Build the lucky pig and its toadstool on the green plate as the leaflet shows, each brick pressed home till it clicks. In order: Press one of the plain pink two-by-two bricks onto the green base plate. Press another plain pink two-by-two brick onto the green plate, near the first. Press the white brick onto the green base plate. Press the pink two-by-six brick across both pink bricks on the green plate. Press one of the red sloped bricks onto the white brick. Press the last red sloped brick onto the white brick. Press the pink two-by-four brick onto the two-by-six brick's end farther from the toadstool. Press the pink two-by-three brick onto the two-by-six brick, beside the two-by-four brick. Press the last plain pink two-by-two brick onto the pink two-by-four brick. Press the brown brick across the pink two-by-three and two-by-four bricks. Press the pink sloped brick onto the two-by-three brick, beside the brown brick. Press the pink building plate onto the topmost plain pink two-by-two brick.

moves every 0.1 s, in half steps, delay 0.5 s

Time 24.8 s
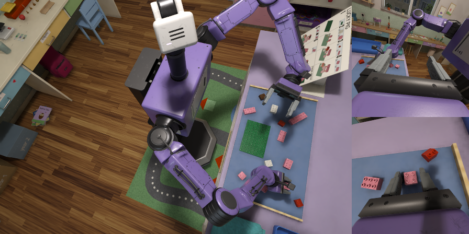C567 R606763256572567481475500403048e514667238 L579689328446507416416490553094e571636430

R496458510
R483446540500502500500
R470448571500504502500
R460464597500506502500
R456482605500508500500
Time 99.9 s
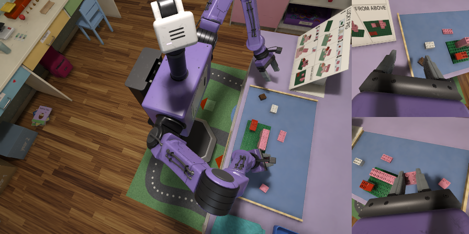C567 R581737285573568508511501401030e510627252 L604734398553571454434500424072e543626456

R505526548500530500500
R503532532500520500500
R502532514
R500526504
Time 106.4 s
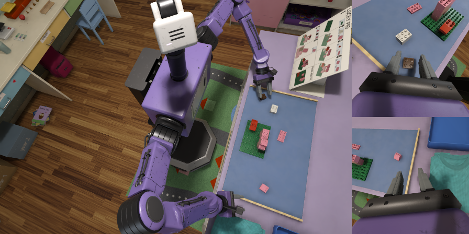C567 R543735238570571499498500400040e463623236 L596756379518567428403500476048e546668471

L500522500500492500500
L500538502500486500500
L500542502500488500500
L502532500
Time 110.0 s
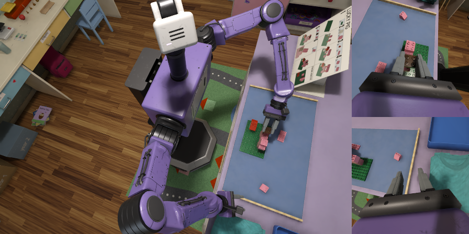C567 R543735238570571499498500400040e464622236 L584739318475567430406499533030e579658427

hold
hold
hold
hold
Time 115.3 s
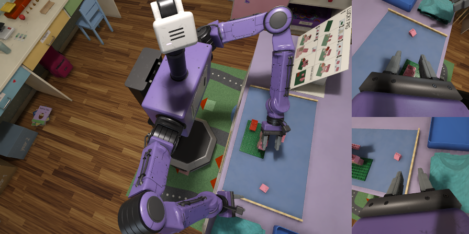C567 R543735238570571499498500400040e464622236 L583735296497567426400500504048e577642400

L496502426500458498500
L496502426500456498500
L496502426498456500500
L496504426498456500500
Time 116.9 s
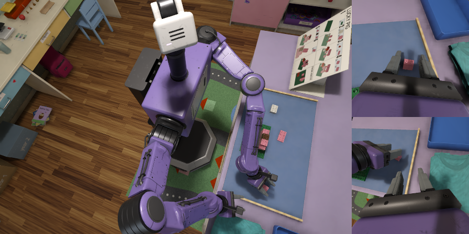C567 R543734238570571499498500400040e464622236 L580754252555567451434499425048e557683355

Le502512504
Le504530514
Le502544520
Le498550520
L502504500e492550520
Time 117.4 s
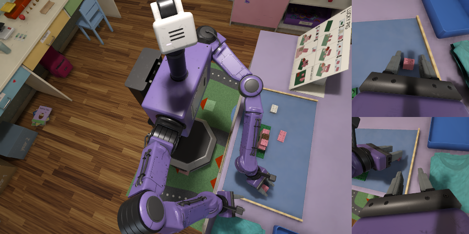C567 R543735238570571499498500400040e464623236 L580756252556567451434500425048e556685355

L500518500e488542512
L500532500e484532504
L500536498
L500530498
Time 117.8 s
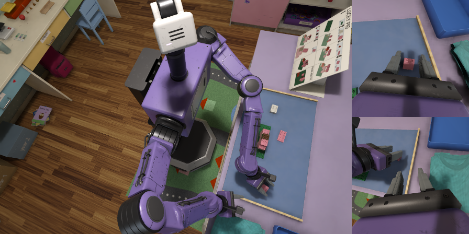C567 R543735238570571499498500400040e464623236 L580756251556567451434500425048e556690357

L498518500
hold
hold
L500502500500500500460
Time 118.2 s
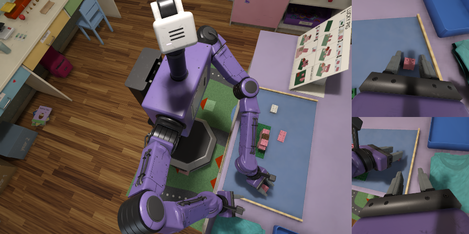C567 R543735238570571499498500400040e464623236 L580758252556567451434500425048e554698359

L500502500500502500460
L500502500500502500466
L502502500500500500500
L500500500
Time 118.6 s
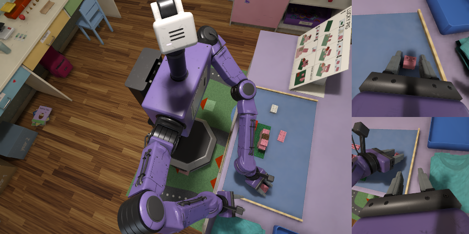C567 R543735238570571499498500400040e464623236 L580762251556567451434500425048e552700358

L500480500
L500454502
L502420506500502500500
L502398512500506500500
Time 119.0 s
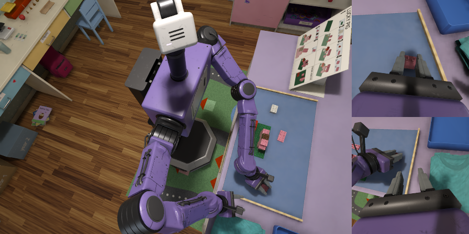C567 R543735238570571499498500400040e464623236 L580762251556567451434500425030e552700358

L503388526500514500500
L505392542500522500500
L509420562500532500500
L510452576500538500500
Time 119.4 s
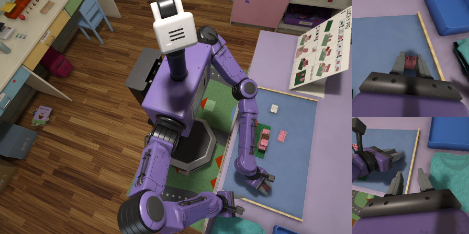C567 R543735238570571499498500400040e464623236 L580760251556567451434500425030e554698359

L510482584500542502500
L508496586500544502500
L508502586500544500500
L508502586500546500500e523498619
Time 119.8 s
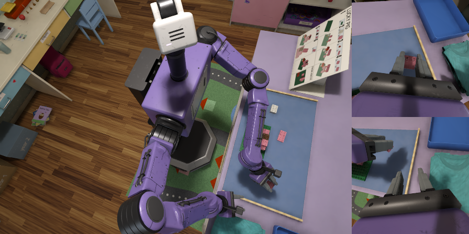C567 R543735238571571499498500400040e464623236 L580739256552567447428500430030e566689366

L508502586500546500500
L508504586500544500500
L508504588500544500500
L508504588500544502500
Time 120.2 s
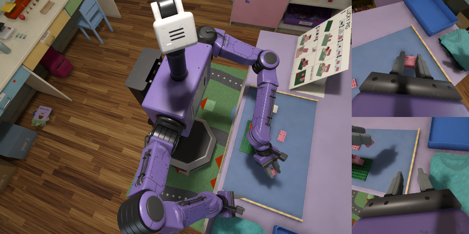C567 R543734238570571499499500400040e464623236 L582733270537567436413500450030e577686387

L508502588500544502500
L510502586500544500500e488478580
L510502586500544500500
L508506588500546500500
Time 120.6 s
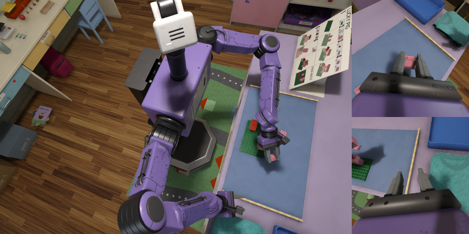C567 R543734238571571499499500400040e464623236 L583733284521567429404500473030e581684408

L508518588500544502500
L508532582500542502500
L505544560498530502500
L503550532498518500500
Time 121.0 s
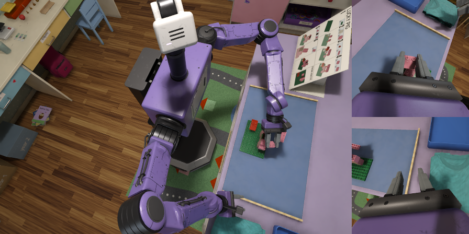C567 R543735238571571499498500400040e464623236 L585733301498567426400500503030e580678424

L500544510500506500500
L500534500
hold
L500510500
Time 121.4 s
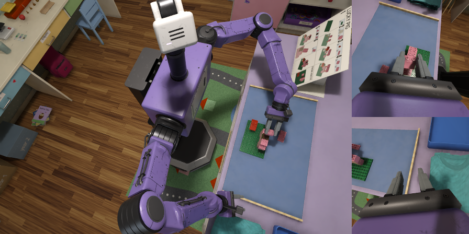C567 R543734238571571499498500400040e464623236 L586735317478567429404500529030e576680435

hold
hold
hold
L500502496
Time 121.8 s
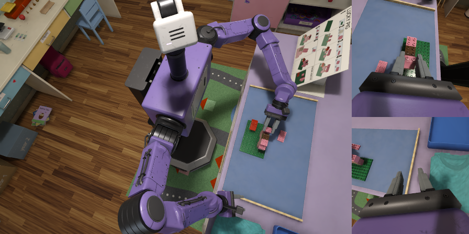C567 R543735238570571499498500400040e464623236 L586743321473567431407500537030e575684436

L500504492
L500506492
L500508496
L498510498
L498512500
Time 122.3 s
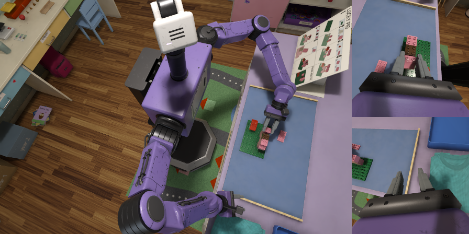C567 R543734238570571499498500400040e464623236 L586744321473567431407500537030e575684436

L500514500
L500516500502500500500
L500520500
L500524500504500502500
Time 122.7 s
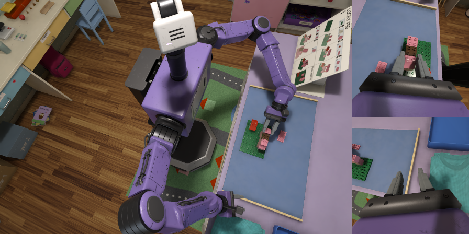C567 R543735238570571499498500400040e464623236 L586744320473567431407500537030e575685434

L500524500
hold
hold
hold
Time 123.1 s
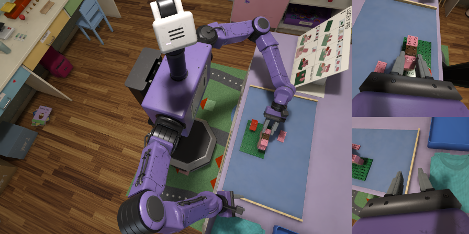C567 R543734238571571499498500400040e464622236 L586745320473567431407500536030e575685434

L500510500502500500500
L500502500500500500518
hold
hold
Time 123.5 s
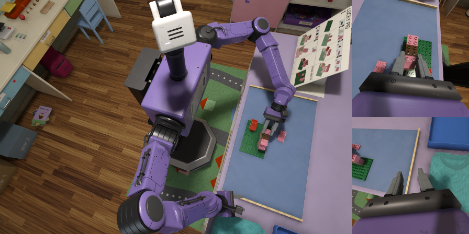C567 R543734238571571499498500400040e464623236 L586746320473567431407500537030e576686434

hold
L498496502
L500476500
L504450500
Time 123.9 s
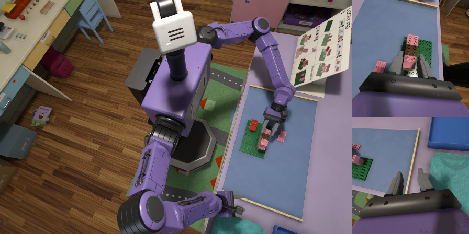C567 R543735238570571499498500400040e464623236 L586746320473567431407500536048e575686434

L512416498500502500500
L526398499
L554406497502506500500
L584436496504510498500
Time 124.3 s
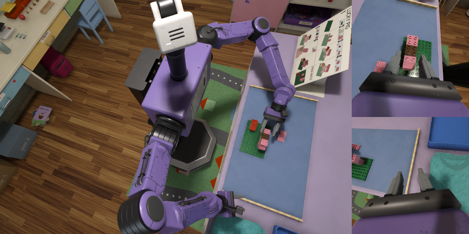C567 R543734238571571499498500400040e464623236 L586746320473567431407500537048e575685434

L598492494504512498500
L596544494502510498500
L572594496502506500500
L548616497502504500500
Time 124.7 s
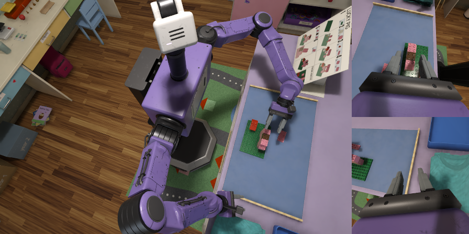C567 R543734238570571499498500400040e464623236 L589730320472567431407500537048e576680435

L526632499
L514630500
L506610502500500498500
L502580502
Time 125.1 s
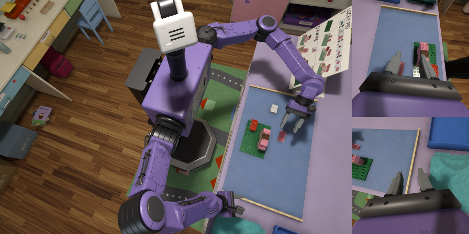C567 R543735238570571499498500400040e464622236 L606730319468569435410500544048e579678427

L502544500
L500520500
hold
hold
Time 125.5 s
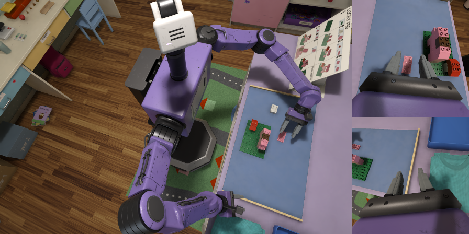C567 R543734238570571499498500400040e464622236 L611752318467569436411499545048e579687417

hold
L498514500
L496524500
L496526498500502500500
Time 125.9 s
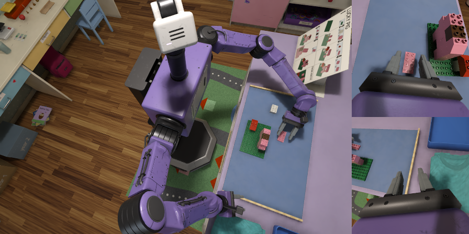C567 R543734238570571499498500400040e464622236 L611759318467569436411500545048e578692413

L500520498
hold
hold
hold
L500502502500500500460
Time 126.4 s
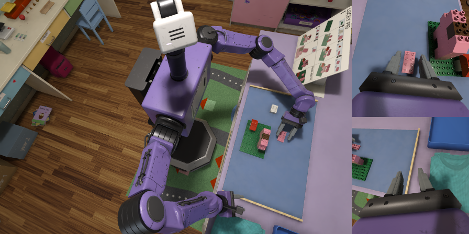C567 R543734238570571499498500400040e464623236 L611762319467569436411500545048e578693413

L500502502500500500460
L500502500500500500466
hold
L500498500
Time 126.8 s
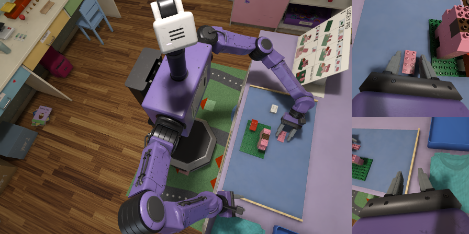C567 R543735238570571499498500400040e464623236 L611763318467569436411500546048e577694412

L500478500
L500452500500498500500
L500418500500496500500
L496396498500494500500
L492384496500486500500
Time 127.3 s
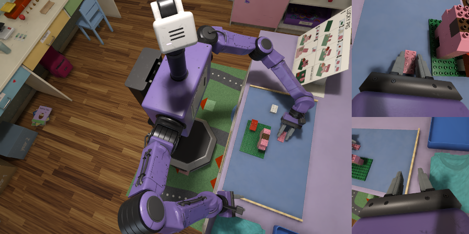C567 R543734238570571499498500400040e464623236 L611763318467569436411500546031e577694412

L486392492500478500500
L480422492500468500500
L476456489500462500500
L476484489500458502500
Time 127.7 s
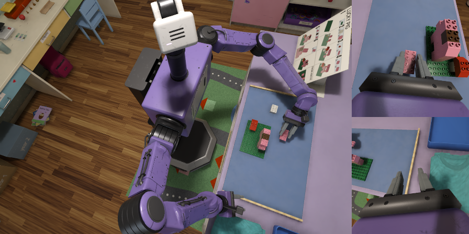C567 R543735238570571499498500400040e464623236 L611756318468570436411500545031e579690415

L476496487500458502500
L476502487500456502500
L476502487498456500500
L476502489498456500500
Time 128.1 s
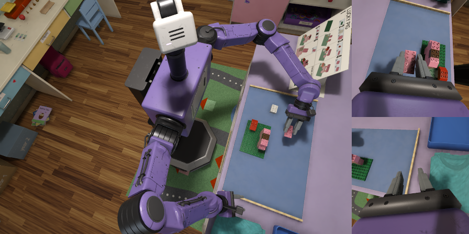C567 R543735238571571499498500400040e464623236 L608735317479570432405500530031e579681425

L474502489500458500500
L474502489500458502500
L474502487500456500500
L476502489500456500500
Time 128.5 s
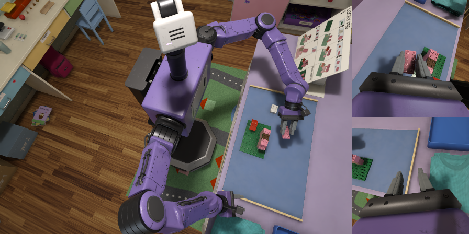C567 R543734238570571499498500400040e464623236 L605734315495570429400500507031e578677431

L478500490500456500500
L478500490500456500500
L476500489500456500500
L478500490500456498500
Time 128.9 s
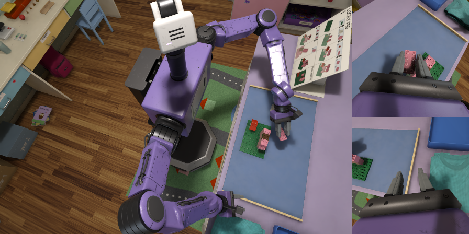C567 R543734238570571499498500400040e464623236 L599734313516570430403500477031e578673431

L478502491500456498500
L476502491500456500500
L474502491500456500500
L474500491500456500500
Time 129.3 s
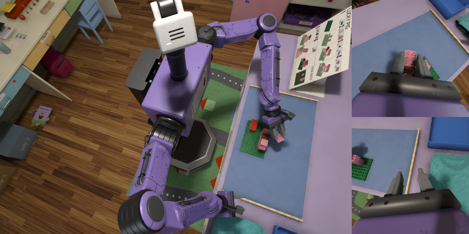C567 R543734238570571499498500400040e464623236 L595734311534570438412500452031e579676428

L474504491500456498500
L476508491500456500500
L476512491500458500500
L480520496500468500500
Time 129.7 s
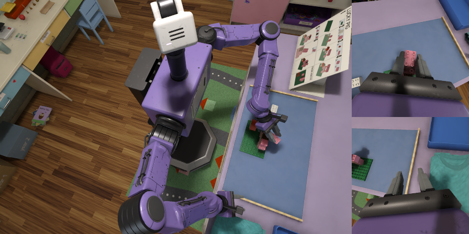C567 R543734238570571499498500400040e464622236 L591734309550570449429500429031e581678419

L486528498500478500500e493514460
L494530500
L498528500
hold
